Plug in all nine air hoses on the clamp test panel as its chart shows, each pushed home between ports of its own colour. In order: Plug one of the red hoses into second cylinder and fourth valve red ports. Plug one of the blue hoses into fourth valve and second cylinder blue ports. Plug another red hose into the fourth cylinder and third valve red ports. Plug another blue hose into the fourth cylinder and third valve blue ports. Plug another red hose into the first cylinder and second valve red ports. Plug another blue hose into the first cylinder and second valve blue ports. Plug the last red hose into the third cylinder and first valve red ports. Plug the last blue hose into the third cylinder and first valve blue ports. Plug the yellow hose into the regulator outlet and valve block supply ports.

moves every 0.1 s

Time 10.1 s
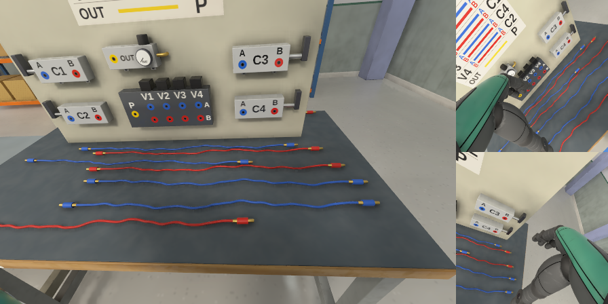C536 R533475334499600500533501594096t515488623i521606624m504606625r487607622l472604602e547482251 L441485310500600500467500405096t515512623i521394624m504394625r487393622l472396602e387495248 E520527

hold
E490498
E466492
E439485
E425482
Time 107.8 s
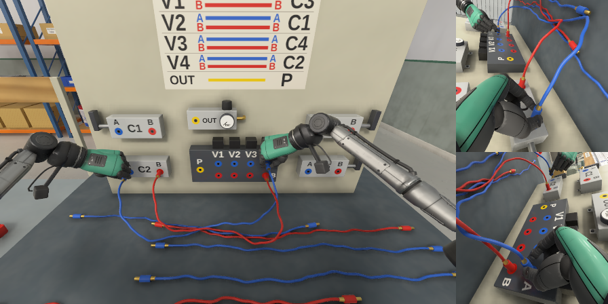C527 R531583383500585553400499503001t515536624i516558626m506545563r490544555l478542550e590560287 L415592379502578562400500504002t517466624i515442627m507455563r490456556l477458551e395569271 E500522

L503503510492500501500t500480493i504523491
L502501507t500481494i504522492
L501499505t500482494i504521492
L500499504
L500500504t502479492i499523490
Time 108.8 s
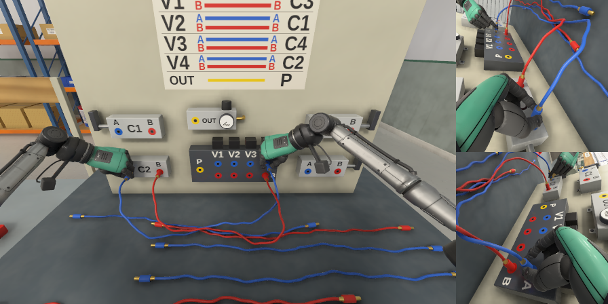C527 R531583383500585553400499503002t515535624i519558626m506545562r490543555l478542550e589560287 L416593382502581558400499504001t517465624i517442627m507455563r490456556l477458551e399565278 E500522

Rt503517494 Lt504464481i507539477
Rt504517494r500500501 L498500499
Rt505522491i504479491m500500501 L498499495
Rt505526489i505476489 L499500495
Rt505529487i506472487 Lt504471486i506533483m500500499r500500499
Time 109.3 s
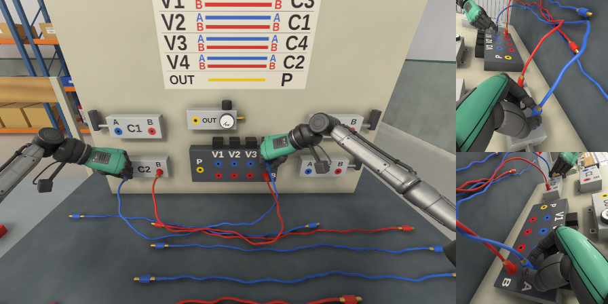C527 R531583383500585553400499503002t516534624i516557626m506545563r490543556l478542550e590560286 L415593380501581559400499504001t515465624i516442627m507455563r490456556l477458551e398566275 E500522

Rt505532485i506469484 Lt503478491i504525489m500499498l501500499
Rt505535482i507466481 Lt503482494i503521492m500499499
Rt506536481i508464480 Li503520492
hold
hold
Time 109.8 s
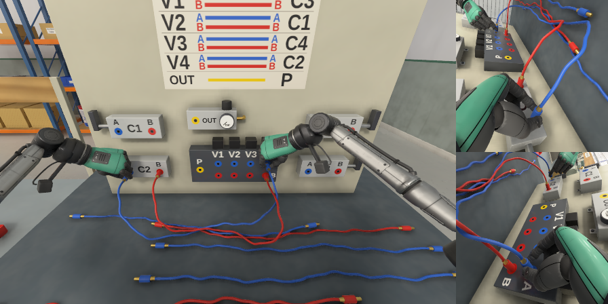C527 R531583383500585553400499503001t516535624i516557626m506545563r490543556l478542550e589560286 L415593380501581559400499504003t516467624i516443627m507454562r490457555l478458550e398566275 E500522

L498498500499500500500
L495497501497500500500
L496497503
L499498505
L501499505
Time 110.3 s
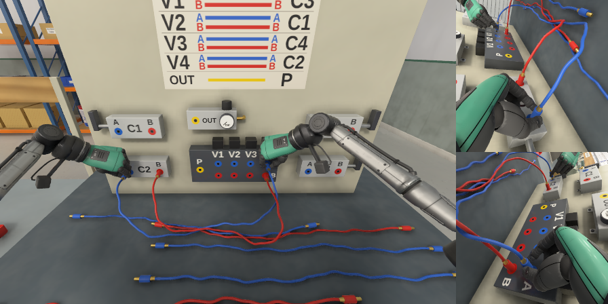C527 R531583383500585553400499503001t516536623i516557626m506545563r490543556l478542550e589560287 L414592381501583556400499504003t516467624i516443627m507454562r490457555l478458550e399564278 E500522

L501500505
Lt501476491i504523491m500501501r500500501l500500501
Lt501473489i505527488
Lt501470486i506531485
Lt501468485i506535482
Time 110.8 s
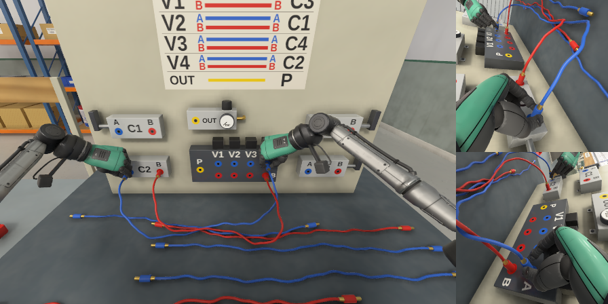C527 R531583383500585553400499503001t516536623i516557626m506545563r490543556l478542550e589560287 L414592382501583556400499504001t518465624i516442627m507455563r490457556l478458551e400563279 E500522

Lt501465482i507538479
Lt502464481i508540477
L500499502
L500499498
L500499494
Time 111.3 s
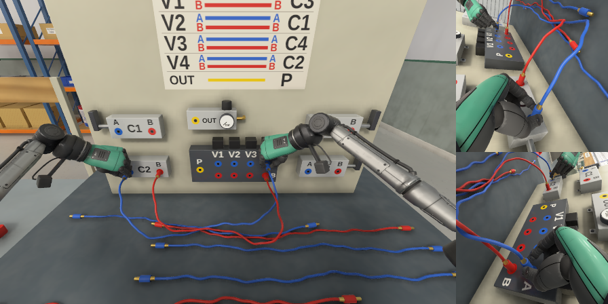C527 R531583383500585553400499503001t516536623i516558626m506545563r490543556l478542550e589560287 L414592381501582557400499504001t517465624i516442627m507455563r490457556l478458551e400564278 E500522

L500500494t501468484i507537480r500500499
Lt500475489i506530486m500499499l500500499
Lt499483493i504522491
Lt499483494i504521492
Lt500482494l501500500
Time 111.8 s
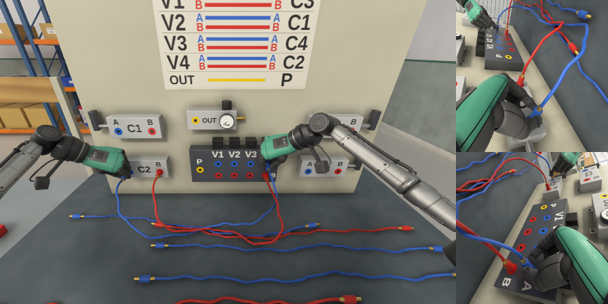C527 R531583383500585553400499503001t516536623i516558626m506545563r490543556l478542550e589560287 L414592380501582557400499504003t515466624i519443627m507454562r490457555l477458550e398565276 E500522

Lm500501501
L500500500499500500500
L501500501496500500500t506483494i496520491
L503499502494500500500
L503499504495500500500t509483494i495521491
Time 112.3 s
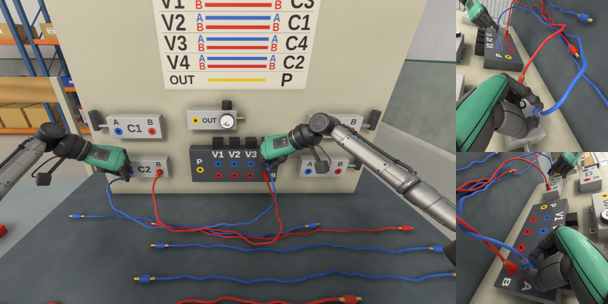C527 R531583383500585553400499503001t516536623i516558626m506545563r490543556l478542550e589560287 L415592381502586552400500503000t511464623i528446626m507455563r490457555l478458550e400563279 E500522

L501499505
L500500506t512483494
L500499505i504519493
L500500503t505476491i504522491
Lt502478492i504521492
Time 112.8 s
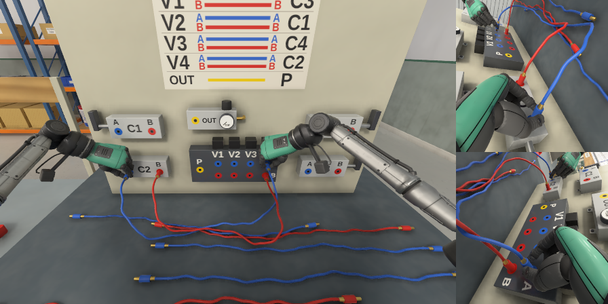C527 R531583383500585553400499503001t516536623i516558626m506545563r490543556l478542550e589560287 L415592383501586551400500504002t520466624i518442627m507455563r490457555l478458550e403560282 E500522

L499500501t501475490i503525489
Lt500481493i500521491
Lt501481493
Rt505535482i508464479 Li501521492
Lt503478491i503524490
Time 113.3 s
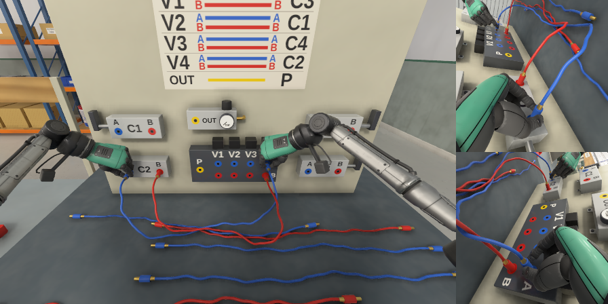C527 R531583383500585553400499503001t515536623i516557626m506545563r490543556l478542550e589560287 L415592383501586551400500504002t518466624i515442627m507455563r490457555l478458550e403560282 E500522

Lt503476490i505526489
L499500502t503473488i506529486
Lt503470486i507533484
L499499502t503467484i508536481
Lt503464481i508539478
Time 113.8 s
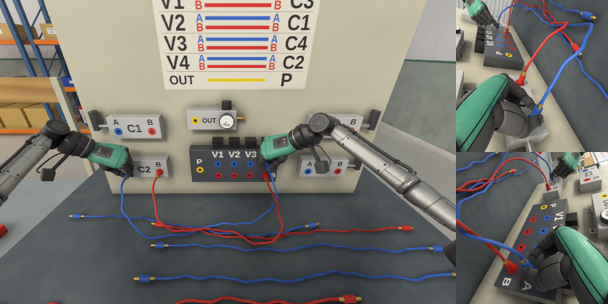C527 R531583383500585553400499503001t515536623i516557626m506545563r490543556l478542550e589560287 L415592383502586551400500504001t519465624i516442627m507455563r490457555l478458550e404560283 E500522

L499500502i509539478
hold
Lt502465482
hold
L499500500
L499500495
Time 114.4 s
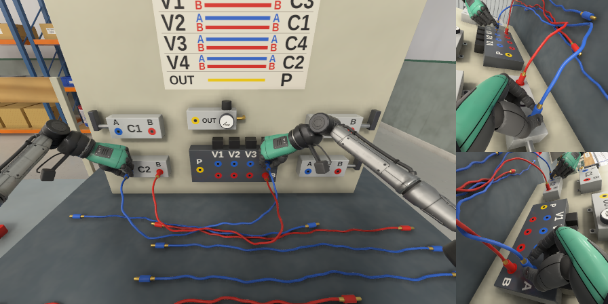C527 R531583383500585553400499503001t515536623i516557626m506545563r490543556l478542550e589560287 L415592383501586551400499504001t518464624i516442627m507455563r490457555l478458550e404560283 E500522

L499500490
L499499492t502468484i508537480
L500499496t500475489i506530486m500499499
Rt505532484i507466482 Lt499483494i504522492
Rt504527488i505471486 Li504521492
